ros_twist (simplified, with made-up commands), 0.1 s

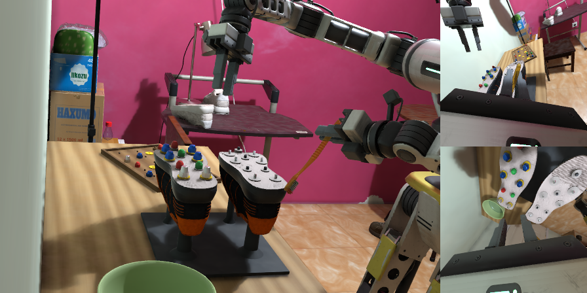R 601 -27 1137, 20 44 -88, -76 -50 -42, 30. L 413 101 1080, 37 -90 -21, -75 -16 -64, 7. Base. Camera 920 1096 1350, -27 -92 -28, -96 24 12

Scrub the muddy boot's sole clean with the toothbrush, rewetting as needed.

right_twist: {linear: {x: -0.082, y: 0.086, z: 0.027}, angular: {x: 0.12, y: -0.79, z: 0.86}}
right_gripper: {position: 0.030}
left_twist: {linear: {x: 0.117, y: 0.039, z: 0.121}, angular: {x: -0.30, y: 1.24, z: 0.71}}
left_gripper: {position: 0.000}
cmd_vel: {linear: {x: 0.000, y: 0.000}, angular: {z: 0.00}}
